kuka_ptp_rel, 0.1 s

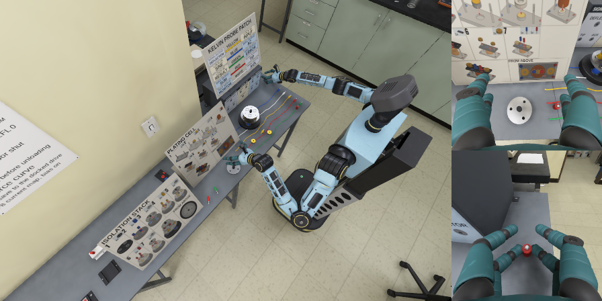R joints 57 27 -61 48 40 -23 113, 772 -249 889, 85 12 -52, 13 -99 0, 26, tips 19 -21 131, 19 21 131, -19 14 130, -19 -13 129. L joints -20 44 30 132 -134 68 -78, 479 400 1008, 79 0 -62, 0 -100 0, 112, tips 19 66 131, 19 -66 131, -19 -66 131, -19 66 131. Torso joints 710. Base. Camera 147 805 2067, 32 -32 -89, -72 -69 -1

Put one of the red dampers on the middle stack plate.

R: PTP_REL {A1 0.11, A2 0.92, A3 0.33, A4 1.82, A5 -0.29, A6 -1.22, A7 0.48}
R: GRIP(26.3)
